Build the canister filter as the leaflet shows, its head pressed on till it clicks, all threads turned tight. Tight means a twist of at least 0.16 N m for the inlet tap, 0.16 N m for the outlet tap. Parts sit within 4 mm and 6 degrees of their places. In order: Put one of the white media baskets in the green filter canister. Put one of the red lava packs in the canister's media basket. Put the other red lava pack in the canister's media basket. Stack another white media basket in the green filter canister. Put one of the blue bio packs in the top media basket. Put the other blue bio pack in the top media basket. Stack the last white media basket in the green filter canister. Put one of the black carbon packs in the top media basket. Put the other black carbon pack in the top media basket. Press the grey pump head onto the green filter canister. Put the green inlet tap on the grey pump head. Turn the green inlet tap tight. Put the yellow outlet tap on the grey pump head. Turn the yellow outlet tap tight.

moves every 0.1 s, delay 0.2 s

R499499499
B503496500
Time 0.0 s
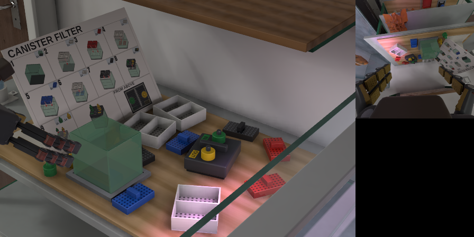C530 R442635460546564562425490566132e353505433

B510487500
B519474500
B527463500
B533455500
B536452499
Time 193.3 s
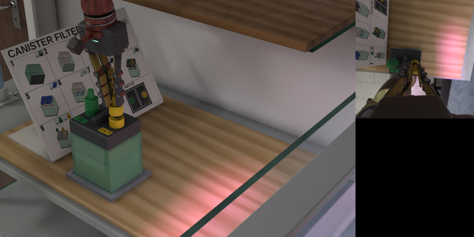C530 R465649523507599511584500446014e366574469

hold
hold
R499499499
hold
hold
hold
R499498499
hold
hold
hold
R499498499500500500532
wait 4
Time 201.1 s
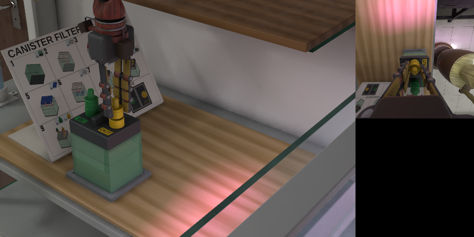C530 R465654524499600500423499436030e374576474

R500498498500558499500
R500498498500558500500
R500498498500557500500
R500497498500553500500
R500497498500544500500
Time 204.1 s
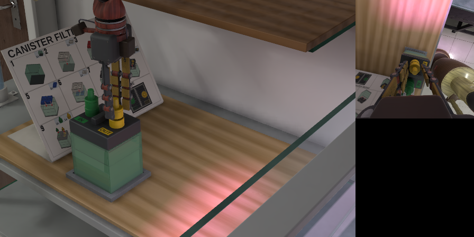C530 R466654523499600500469500405041e373576474

R500499499499441500500
R500499499500442500500
R499498499500442500500
R499498499500441500500
R499498499500441499500
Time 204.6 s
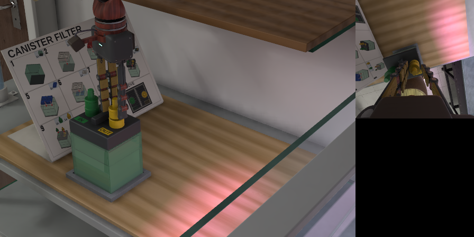C530 R466654523500600500572500431041e373576474

R499499499500442499500
R499499499500442500500
R500499499500441500500
R500499499500441500500
R499498499500442499500
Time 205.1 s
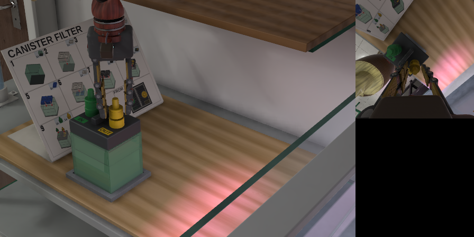C530 R466654523500600500597500526041e373576474

R499498499500442499500
R499498499500441500500
R500499499500441500500
R500499499500447500500
R499499499500455500500
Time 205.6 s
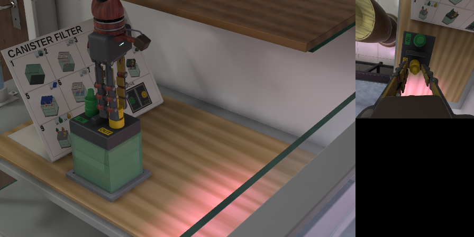C530 R466654523500600500528500596041e373576474

R499498499500469500500
R499498499500485500500
hold
hold
R500499499500500499486
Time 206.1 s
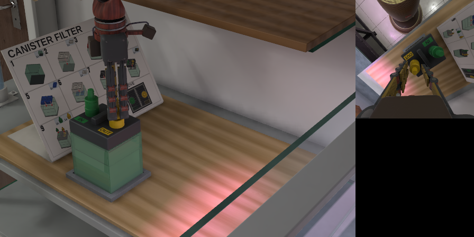C530 R466654523500600500472500596041e373576474

hold
hold
hold
hold
hold
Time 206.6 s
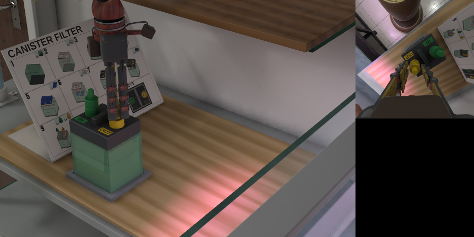C530 R466654523501600500472500596038e373576474

hold
hold
hold
hold
R499498498500516500500
R499498498500534500500
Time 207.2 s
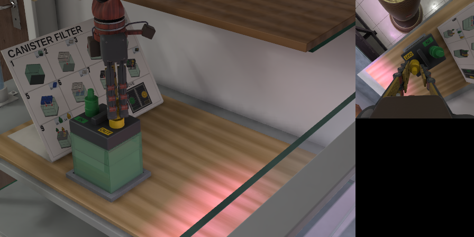C530 R466654524500600500472500596031e373576474

R499498498500548500500
R499498498501554501500
R499498498501558500500
R499498498500559500500
R499498499500559500500
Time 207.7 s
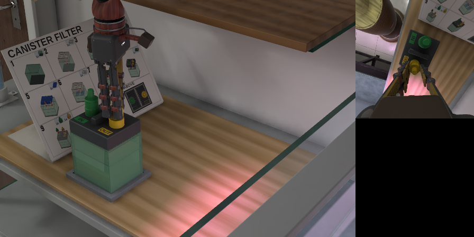C530 R466654523500600500548500588031e373576474

R499498499500559501500
R499498499501559500500
R499498499501559500500
R499498499501559500500
R499498499500559501500
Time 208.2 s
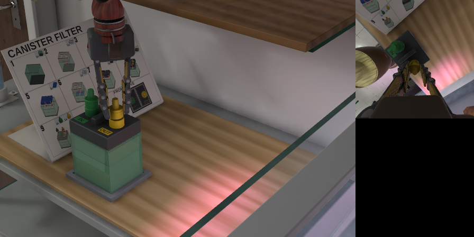C530 R466654523501600500600499504030e373576474

R499498499500558501500
R500498499501558501500
R500498499501559500500
R500497499501559500500
R500497499501559500500
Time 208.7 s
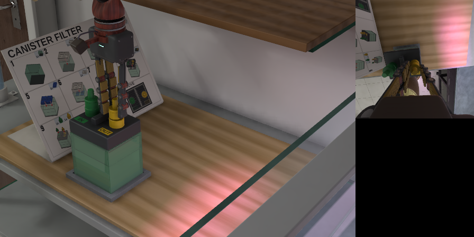C530 R466654523500600499555499417031e373576474

R500497499501559500500
R500497499501559500500
R500497499501558500500
R500497499501558500500
R500497499501559499500
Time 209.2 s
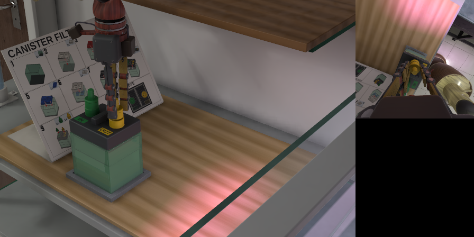C530 R466654523499600499457499410030e374576474

R500497499500559499500
R500497499500559499500
R500497499501559500500
R500497498501559500500
R500497498500558500500
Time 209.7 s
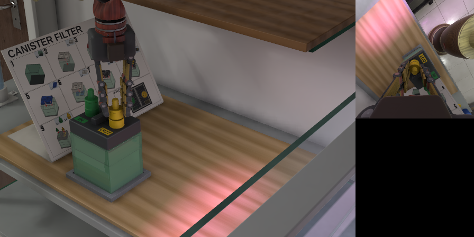C530 R466654523499600500401499490030e373576474

R500497499500557500500
R500497498500550500500
R500497498500539500500
R500497498500522500500
R500497498500509500510
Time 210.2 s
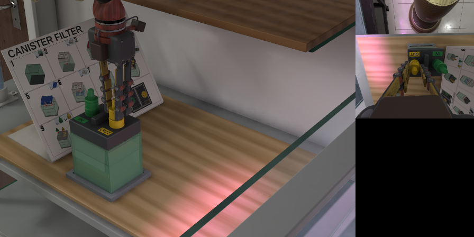C530 R466654524500600501430499571030e373576474

hold
hold
hold
hold
hold
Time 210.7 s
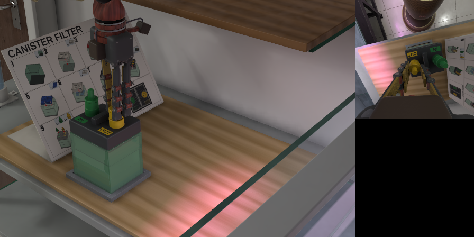C530 R466654523500600501436499577032e373576474

hold
R499499500
R499499500500497500500
R499499499500484499500
R499499499500468499500
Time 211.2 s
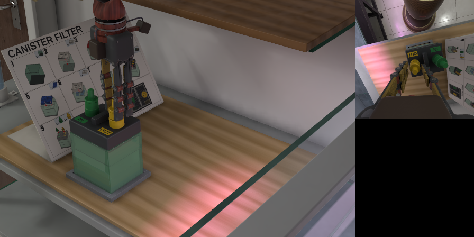C530 R466654523500600501435499576041e373576474

R499498499500454500500
R499498499500446500500
R500499499500442500500
R499499499500441500500
R499498499499442500500
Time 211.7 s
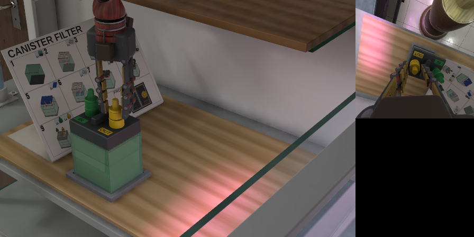C530 R466654523500600500400500509041e373576474

R499498499500442500500
R500499499500441500500
R500499498500441500500
R500499498500442499500
R499498499500442500500
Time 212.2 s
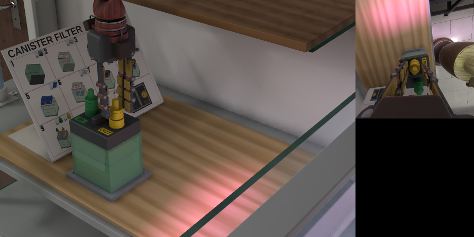C530 R466654523499600500441499419041e374576474

R499498499500441500500
R500498499500441500500
R500499499500442500500
R499499499500442500500
R499499499500441499500
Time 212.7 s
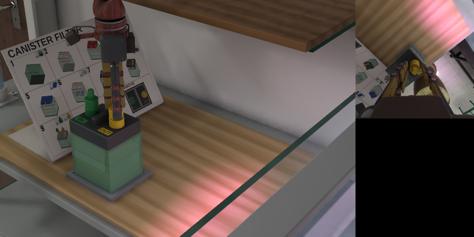C530 R466654523500600500538500408041e373576474

R499498499500441499500
R499498499500442500500
R500498499500442500500
R500499499500442500500
R500499499500441499500
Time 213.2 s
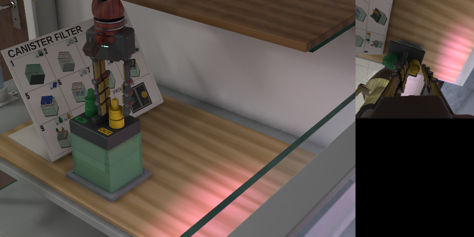C530 R466654523500600500599500484041e373576474

R499499499500441499500
R499498499500441500500
R499498499500442500500
R500499499500442500500
R500499499500442499500
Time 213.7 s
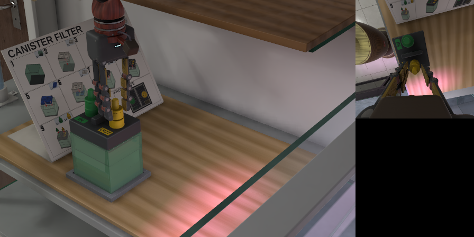C530 R466654523500600500564500577041e373576474

R499499499500443499500
R499498499500450500500
R499498499500461500500
R500498499500478500500
hold
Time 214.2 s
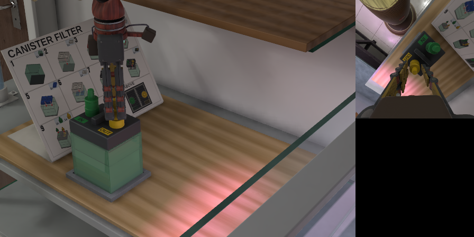C530 R466654523500600500480500598041e373576474

R499499499500499500500
R499499499500500500486
hold
hold
hold
hold
